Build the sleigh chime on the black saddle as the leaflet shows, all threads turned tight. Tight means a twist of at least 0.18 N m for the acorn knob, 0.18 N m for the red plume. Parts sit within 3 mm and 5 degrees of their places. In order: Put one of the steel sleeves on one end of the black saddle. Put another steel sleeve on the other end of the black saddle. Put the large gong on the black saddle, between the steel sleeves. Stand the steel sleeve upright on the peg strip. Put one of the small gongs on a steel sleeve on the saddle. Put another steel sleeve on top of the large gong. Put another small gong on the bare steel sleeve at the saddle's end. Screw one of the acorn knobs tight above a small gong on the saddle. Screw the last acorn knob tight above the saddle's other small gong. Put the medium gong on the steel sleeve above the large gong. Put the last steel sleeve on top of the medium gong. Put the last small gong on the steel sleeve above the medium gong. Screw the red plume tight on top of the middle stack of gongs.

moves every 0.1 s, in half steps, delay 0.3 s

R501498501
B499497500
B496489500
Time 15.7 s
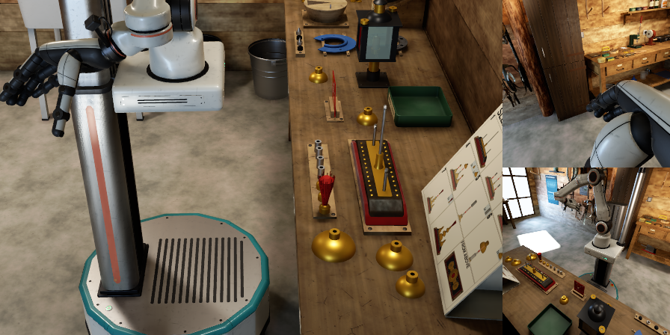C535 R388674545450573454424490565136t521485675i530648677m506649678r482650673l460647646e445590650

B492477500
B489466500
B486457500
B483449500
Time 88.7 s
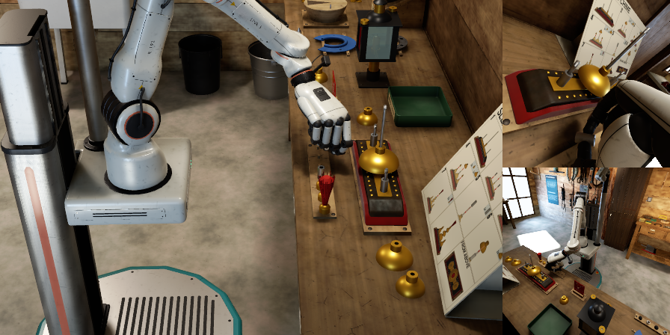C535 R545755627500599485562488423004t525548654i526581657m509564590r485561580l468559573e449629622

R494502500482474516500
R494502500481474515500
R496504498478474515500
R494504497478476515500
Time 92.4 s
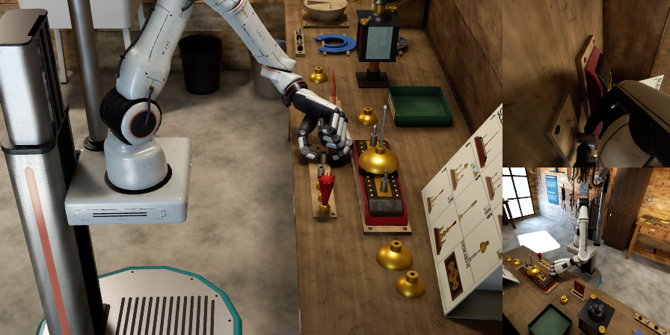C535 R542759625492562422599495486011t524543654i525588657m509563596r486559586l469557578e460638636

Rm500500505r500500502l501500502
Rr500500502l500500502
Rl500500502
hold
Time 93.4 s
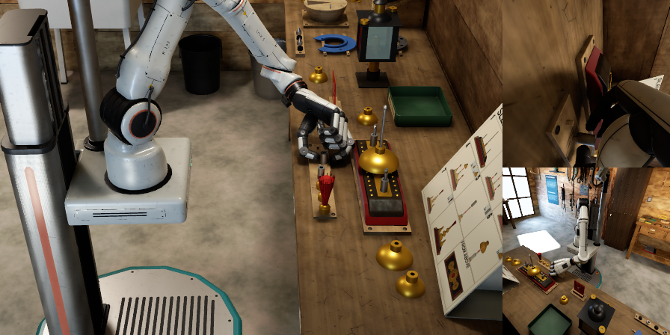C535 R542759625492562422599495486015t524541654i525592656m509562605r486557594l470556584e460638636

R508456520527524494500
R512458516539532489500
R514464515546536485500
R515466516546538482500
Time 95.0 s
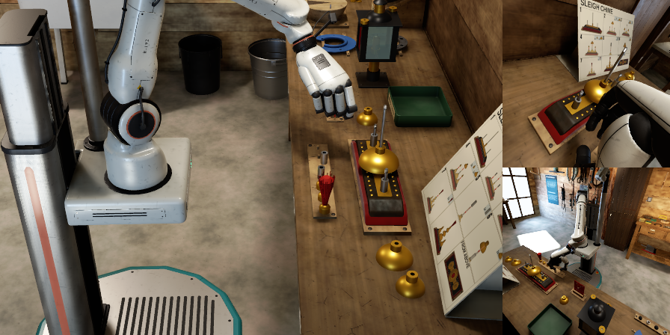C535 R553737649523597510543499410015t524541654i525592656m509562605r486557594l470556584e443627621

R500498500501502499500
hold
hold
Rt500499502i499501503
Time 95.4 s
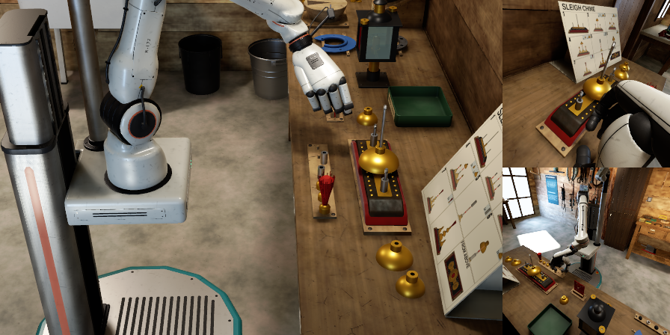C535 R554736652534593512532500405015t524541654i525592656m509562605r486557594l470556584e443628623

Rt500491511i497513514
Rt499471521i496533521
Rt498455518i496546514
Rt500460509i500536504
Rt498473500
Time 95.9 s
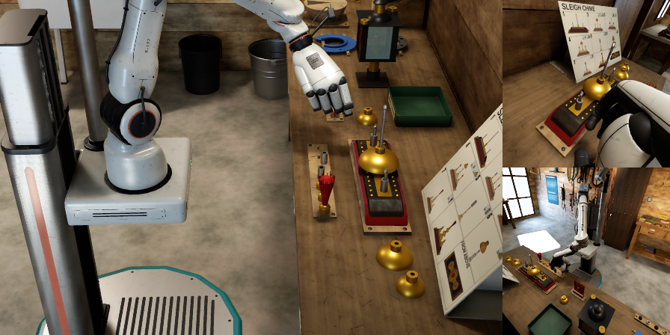C535 R554736652534593512532500405026t524535663i522603668m509562605r486557594l470556584e443628623

Ri502506499
hold
hold
hold
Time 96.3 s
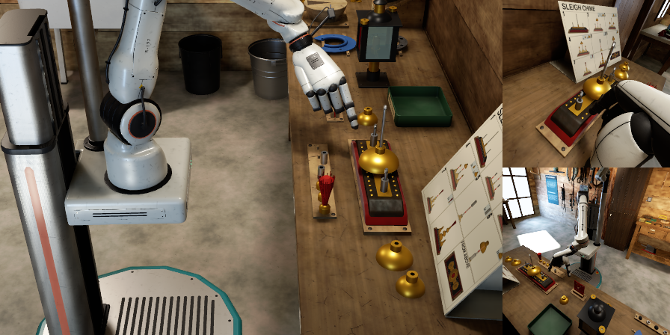C535 R554736652534593512532500405096t522487676i521646677m509562605r486557594l470556584e443628623

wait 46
R515502508t500510501i500495501
R533508518t500516501i500490501
R557512529t500515501i500488501
R571514538t500513500i500491499
R571518556t500513500i500490499
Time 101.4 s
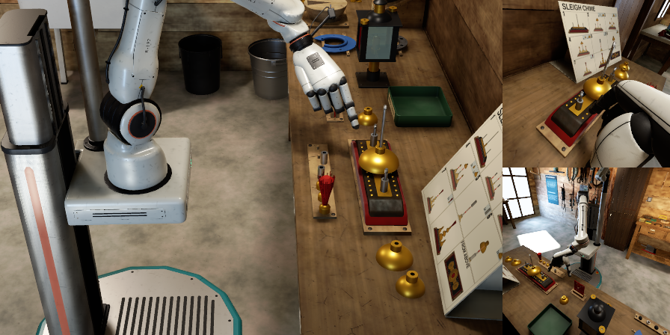C535 R556736653534593512532500405095t521487676i522645677m509562605r486557594l470556584e444628624

R555520571t500514500i500489500
R528518583t500512500i500487500
R504516584t500510500i500487500
R492512565t500509500i500488500
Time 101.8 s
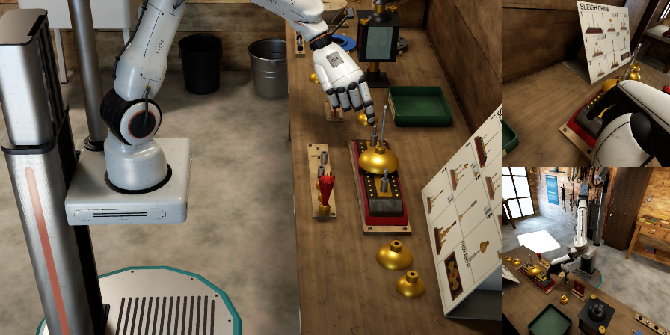C535 R570740662533594511532500405067t522508677i522630678m509562605r486557594l470556584e457635632

R490510542t500509500i500488500
R492506518t500509500i500488500
R496500504t500498500i500499500
Rt500502500i500496500m500500498r500501498l501500499
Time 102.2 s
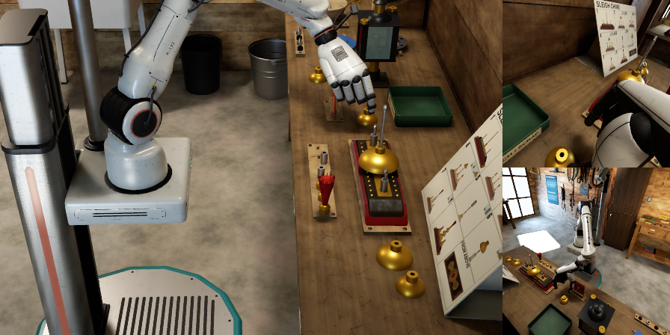C535 R573744679534594511532499405044t522522677i522613678m509562605r486557594l470556584e464642642

Rt500501500i500498500m500499500r500501500l501500500
Rt500505500i500495500m500500501l500500501
Rt500501500i499500500r500500501l500500501
Rt500504499i500496499m500500499r500500499l500500499
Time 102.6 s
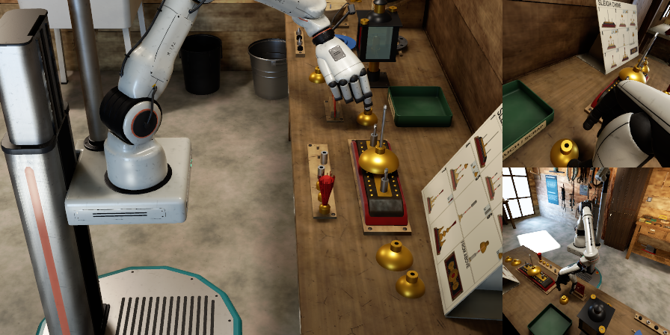C535 R572745682534593511532500405036t522526677i522605678m509562605r486557593l470556584e464643643

R499500499t500502500i500497500m499500500r500499500l501500500
R506510500t500504500i500496500
R514522503i500497500m500500501l500500501
R517526503t500504500i500496500
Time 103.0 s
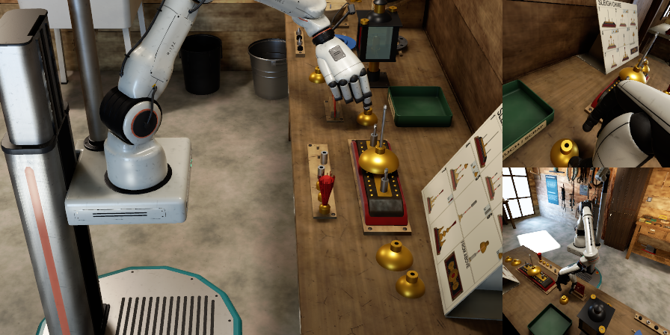C535 R572745682534593512532500405028t522531676i522600678m509562605r486557593l470556584e464642643

R515524505t500504500i500496500
R514522503t499504500i499496500
R513520502t499504500i499496500
R510512502t500504500i500495500
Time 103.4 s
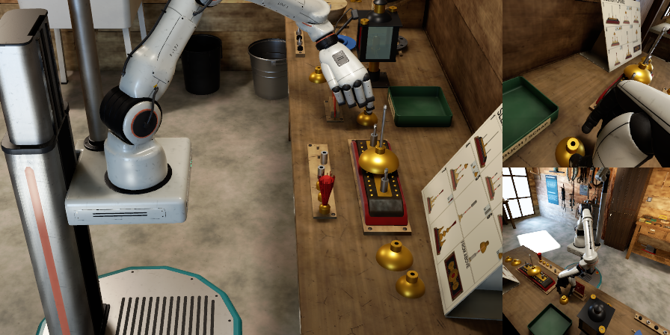C535 R575750683533594511532500405022t522535676i522596678m509561605r486557594l470556585e467645645

R504504502t500504500i500495500
R501502499t500504500i500495500
Rt500504500i500495500
R499500499t500504500i501495500
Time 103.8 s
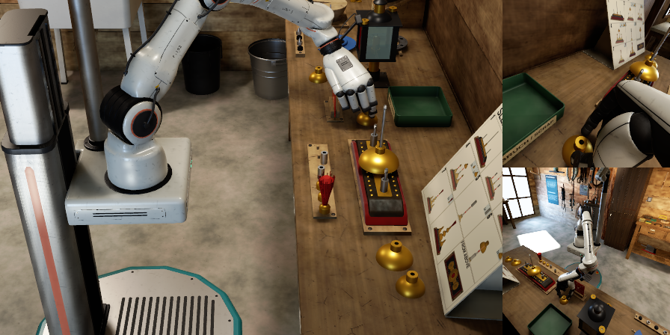C535 R578754684534593511532500405015t521540676i522591678m509561606r486557594l469556585e470649647

R499498499t500499500i501494500
Rt500503499i500496499m500500499l501500499
R499496499t501509498i501492497m500500496r500501497l501500497
Rt502516496i502488495m500499495r500500496l501500496
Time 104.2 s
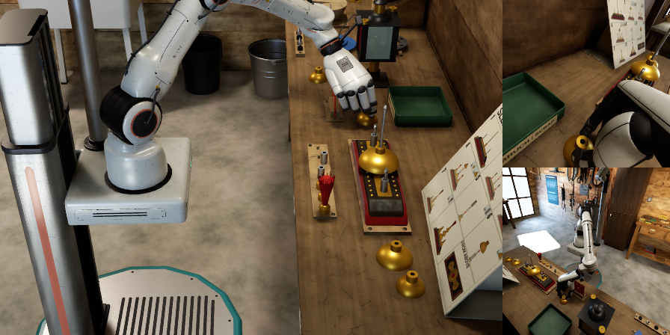C535 R578754684534593512532500405009t521544677i522586679m509562606r486557594l469556585e470649647

R499494499i502487496m500500495r500500496l501501496
Rt502515496i502486496m500500495r500500496l501501496
Rm500500496r500500496l501501496
Rm500500496r500501496l500501497
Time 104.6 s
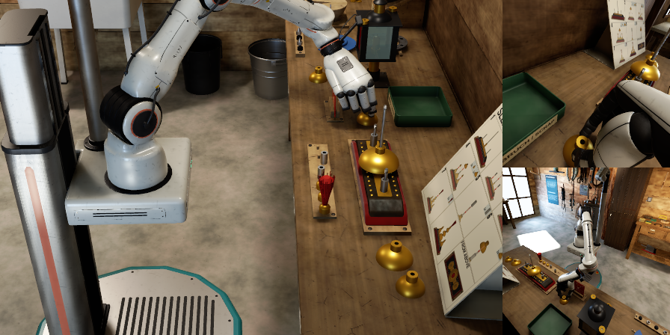C535 R578754684534593512532500405006t521545676i522584678m509561601r486557591l470556581e470649647

Rt502515496m500500496r500501496l500501497
Rm500500496r500501496l500501497
Rm500500496r500501496l500501497
R497496497t503515496m500500496l500501497
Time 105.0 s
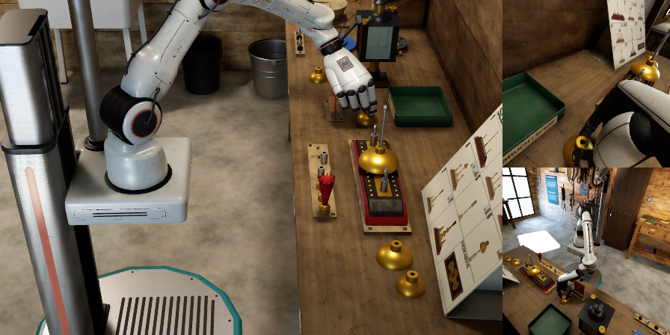C535 R578754684534593512532500405007t521545676i522584678m509562596r486557585l470557577e470649647

R497494497m500501497r499502498l500501498
hold
Rm500502498r499502499
hold
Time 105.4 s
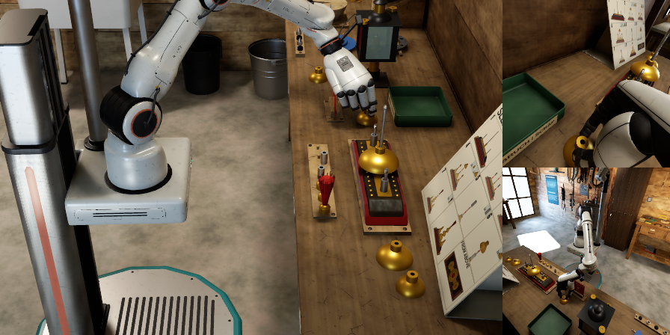C535 R578754684534593512532500405007t521545676i522584678m509562591r486558581l469559573e470649647

hold
R497484497
R499468493500502500500
R499454479500506500500
R500448459500512500500
R501440439500516500500
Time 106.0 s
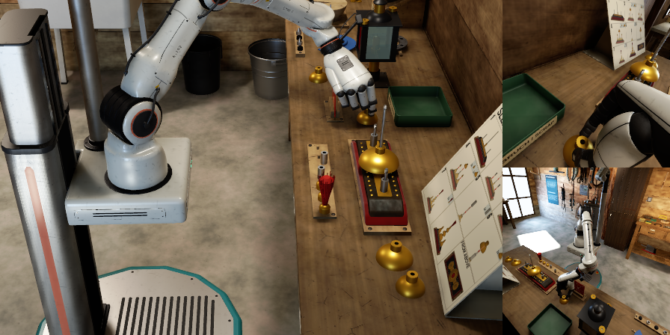C535 R578753684534593512532500405008t521545676i522584678m509565589r486560580l469559572e470648647

R501436428500516500500
R503434421499514499500
R502436419499514499500
R500438418500516500500
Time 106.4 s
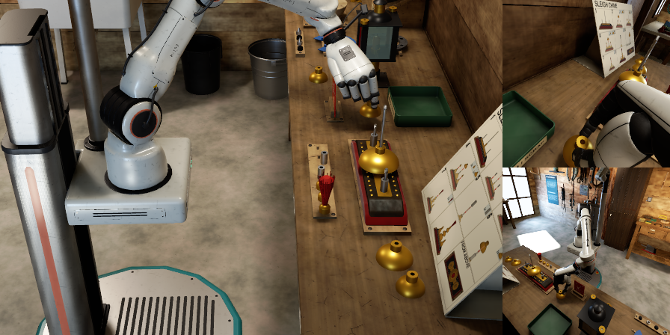C535 R579742676535593509525500403008t521545676i522584678m510565589r486560580l469559572e467644643

R500440415500516500500
R497454418497516500500
R494466423497514500500
R491482440499510499500
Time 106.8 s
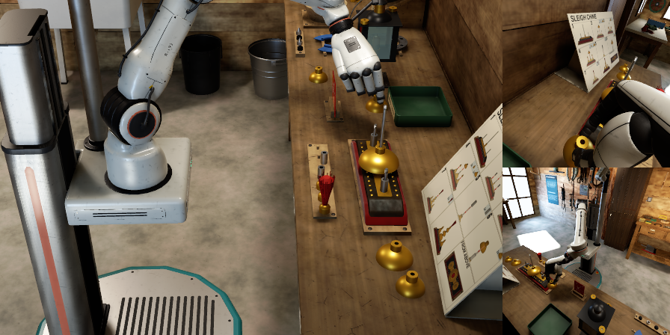C535 R579728659536593506514500401008t521545676i522584678m510565589r486560580l469559572e464639634

R492494459
R494498479
R497498491499502501500
hold
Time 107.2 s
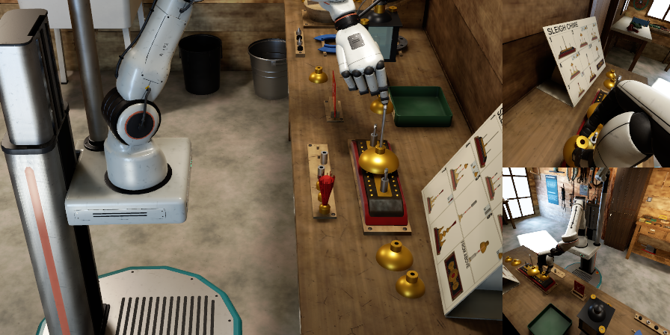C535 R579721643536593502505500400008t521545676i522584678m509565589r486560580l469559572e461635628

hold
Rt504515496r500501499
hold
R489500485
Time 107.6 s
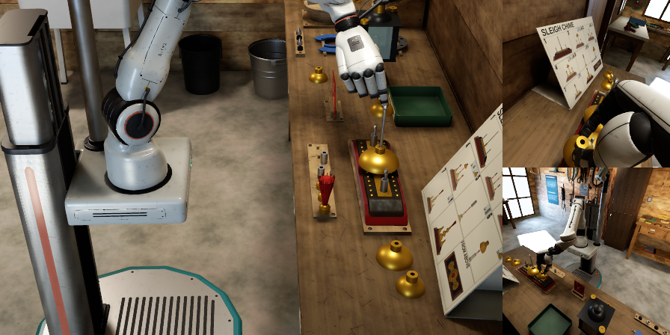C535 R578721640536593501504500400008t521545676i522584678m509565589r486560580l469559572e460635627

R477502461
R474506448
R478510455
R484516471
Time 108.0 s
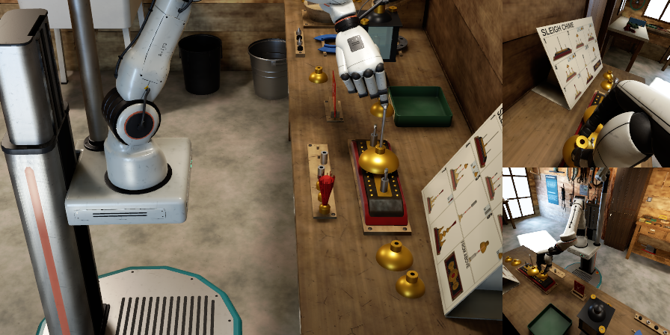C535 R578722639536593501504499400008t522545676i522584678m510565589r486561580l469559572e460635627

R488516481
R492516488
R496514493
R497510497
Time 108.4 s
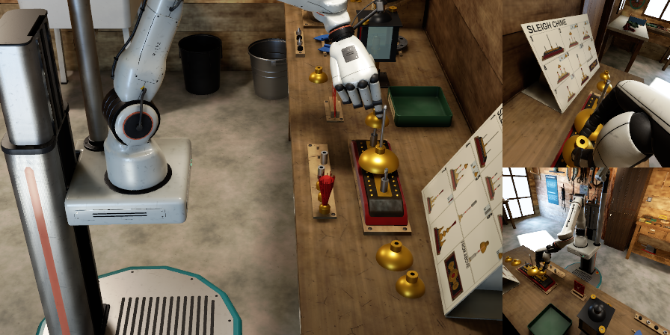C535 R574725631536593501504500400008t522545676i522584678m510565589r486561579l469559572e455632623

R499506499
R499504499
R497506497
R496506498
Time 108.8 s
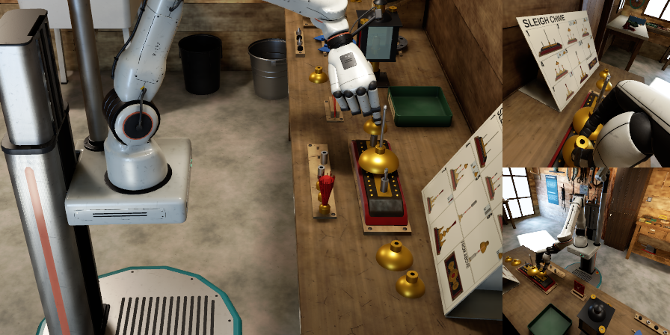C535 R573728629536593501504500400008t522545676i522584678m510565589r486561579l469559572e456632623

R497508500
R499506499
hold
hold
